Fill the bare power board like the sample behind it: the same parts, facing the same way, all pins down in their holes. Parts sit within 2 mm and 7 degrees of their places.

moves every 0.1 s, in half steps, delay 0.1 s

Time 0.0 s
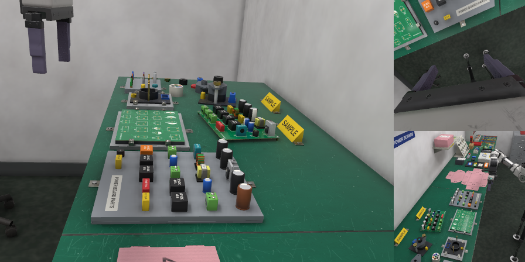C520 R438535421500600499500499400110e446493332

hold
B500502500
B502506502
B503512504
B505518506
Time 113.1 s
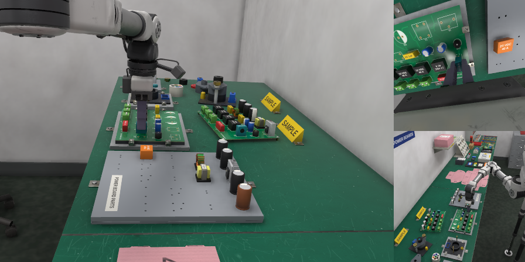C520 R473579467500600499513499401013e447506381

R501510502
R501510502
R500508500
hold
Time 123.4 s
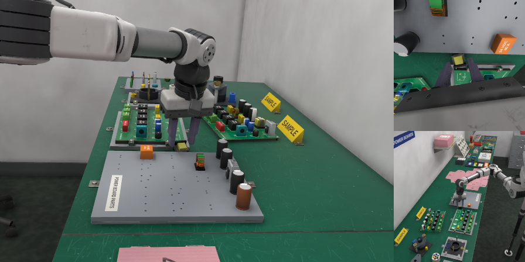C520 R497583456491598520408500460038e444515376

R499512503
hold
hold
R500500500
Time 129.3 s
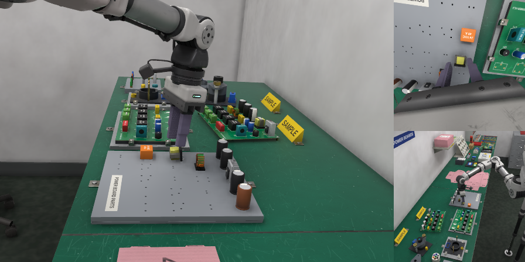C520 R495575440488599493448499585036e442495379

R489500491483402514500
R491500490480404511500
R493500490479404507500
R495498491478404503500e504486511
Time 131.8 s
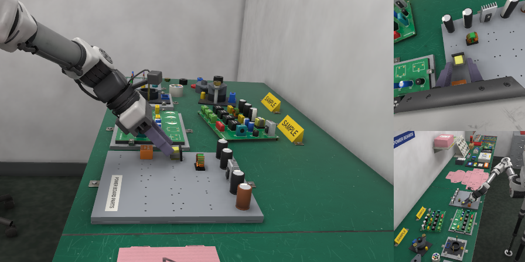C520 R493581440568573507511498401036e418501361

R511512501
R509508501
R504504501
R502502499
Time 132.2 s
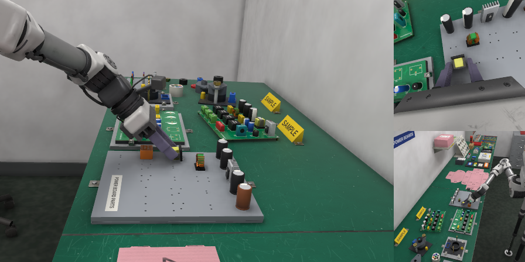C520 R495583440568573506511498401036e420503362

hold
R499500498500500500464
R500500500
hold
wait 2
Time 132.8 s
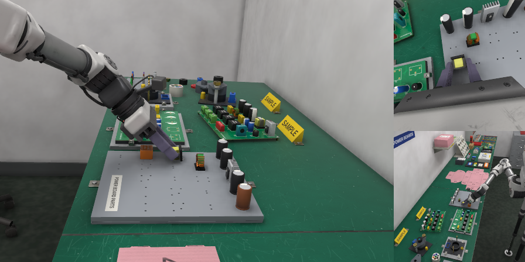C520 R495583440568573506511498401029e420503362

hold
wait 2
R499486504501500504500
R499470509499500511500
R500456519497500524500e516444522
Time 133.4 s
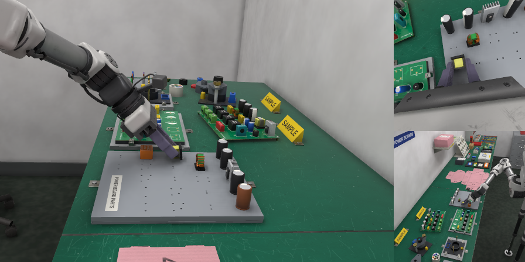C520 R495581441567574506511499401029e420502362

R502454531495500535500e532462528
R499470544494500548500e556484539
R496490552494498554500e574486554
R492502555494498559500e584492565
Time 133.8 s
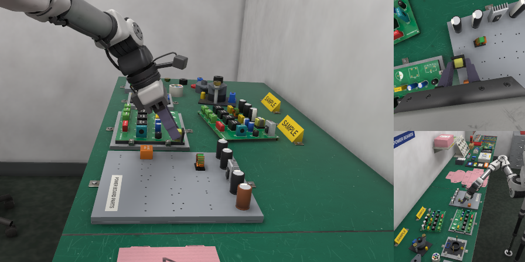C520 R495574448545589504511498401029e427494368

R492504555494500559500
R492504555494500559500
R492502555494500559500
R492500555494500559500
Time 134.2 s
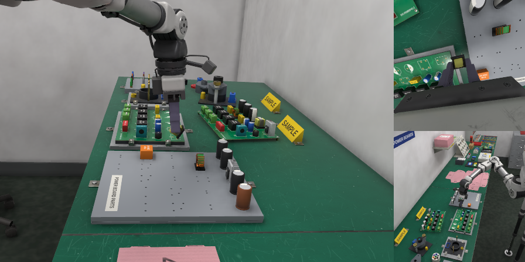C520 R493574459506600500513499401029e443494381

R492498555494500559500
R492498553491500557500e568534594
R494496554491500557500e561534600
R494494554493500557500e556542604
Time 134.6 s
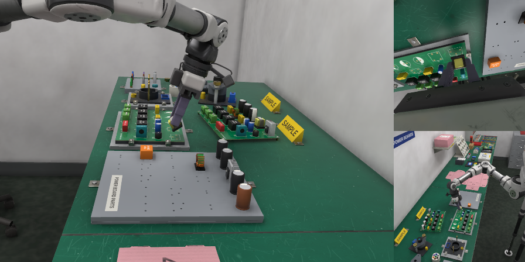C520 R492574470465594495513499401029e459501398

R496494554493500557500
R498504551494500552500
R498516545492500549500e531560603
R498522532495500537500e518542582
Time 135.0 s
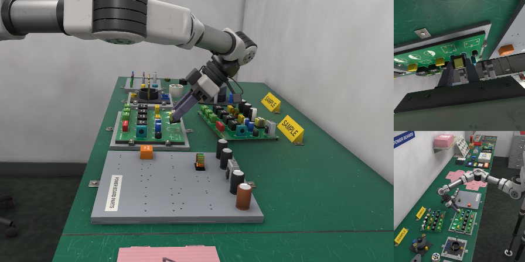C520 R491573481432573491513501401029e469511419

R498522521497500522500e511524560
R501514510499500509500
hold
hold
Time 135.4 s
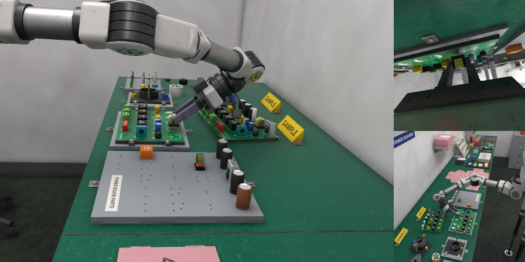C520 R491577485422562490513500401029e472518433

hold
R499502498
R499506498
R500508500
R500508500
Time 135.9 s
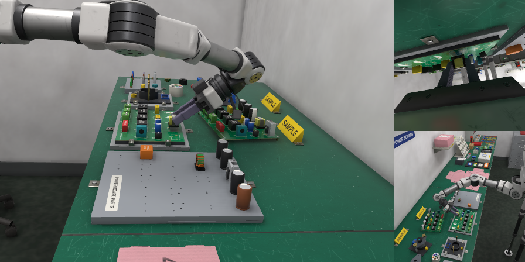C520 R491578485422562490513500401029e472518432

R500508500
R500508500
R500508500
R500506500
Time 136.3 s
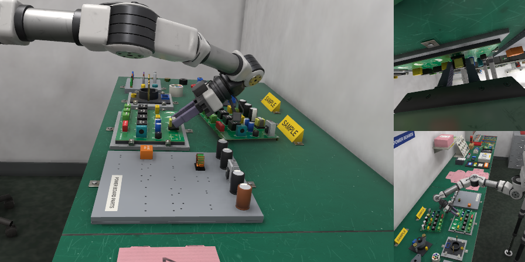C520 R491579485422562490513500401029e472519433

hold
hold
R500502500501500502510
R500502500501500502507
R500502500500500500500
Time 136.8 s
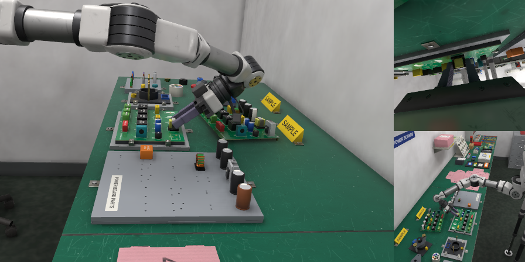C520 R491580485422562490513500401029e472520433

hold
hold
hold
hold
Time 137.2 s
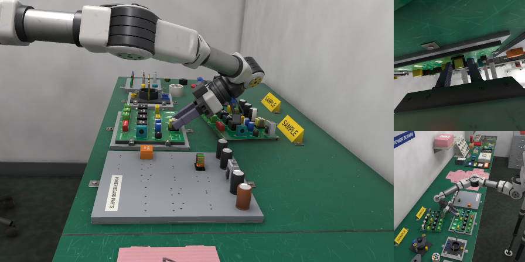C520 R491580485422562490513500401036e472520433

hold
R500484500
R500468500
R501460497499502498500
R502464493501508496500
R507478481501520489500
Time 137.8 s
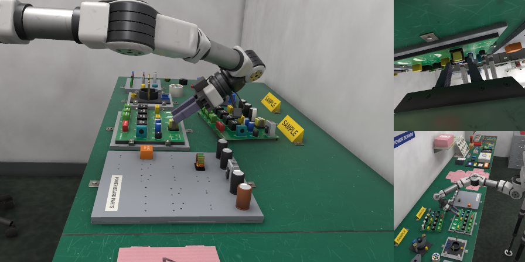C520 R491575485422562490513500401036e471517432

R514492464500534481488
R520504450500550473500e470452392
R525506440495560466500e455442378
R527506433490564463500
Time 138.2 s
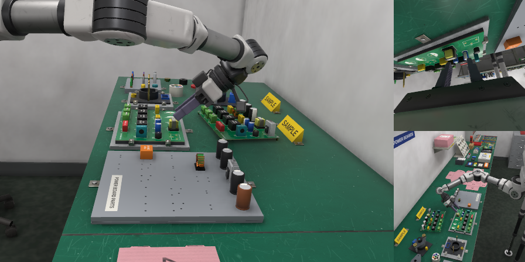C520 R493573479430571506491500400036e468510417

R528504430488564464500
R529504428485564467500
R528504424481564468500
R527504422476566472500e437452436
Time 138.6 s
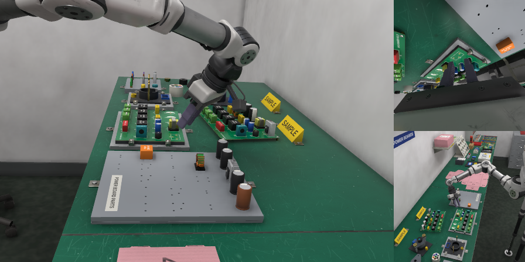C520 R499574464458587526448500415024e456498395

R527504420472566473500e443476441
R527502420470564478500e451496446
R527502420469564481500e462500460
R524504423468560485500e473496475
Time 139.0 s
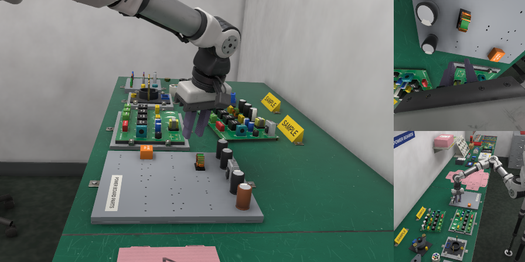C520 R504575448486597521415500447024e444492382

R519506429469554489500e485498486
R514508445477540493500e495508491
R510510465484526497500e499518492
R503508484491514499500e501514496
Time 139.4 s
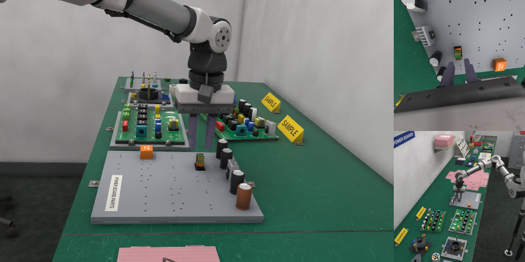C520 R508576434500600503402500481024e440492378

hold
hold
hold
R499518498501500502500
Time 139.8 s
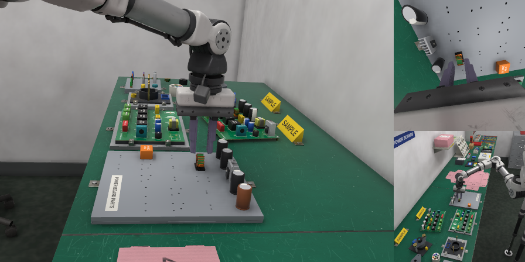C520 R509577432501600499401500487024e440494378

R499532498
R499534498
R500522500
R498510501
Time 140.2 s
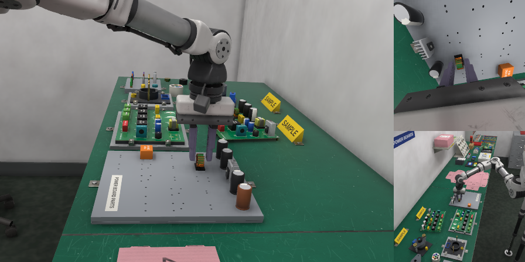C520 R509581431500600500401500487024e441497378

hold
hold
R500500500500500500476
hold
hold
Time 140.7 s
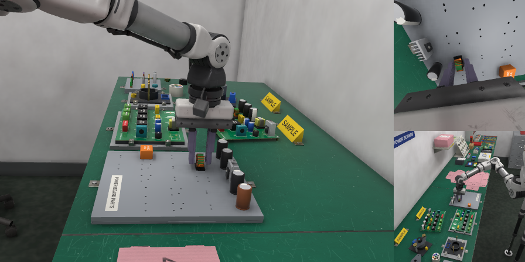C520 R508583432500600500401500487024e441497377

hold
hold
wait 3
R501484502
R498466507
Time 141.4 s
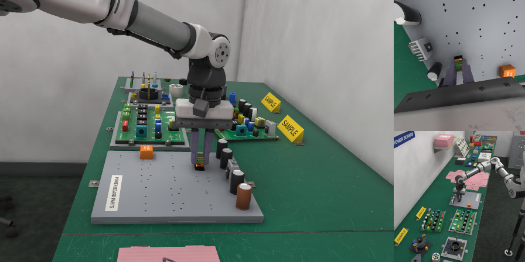C520 R508583432500600500401500487014e441497377

R488444529
R477434554e501478510
R467446586e513494515
R457470608e528498529
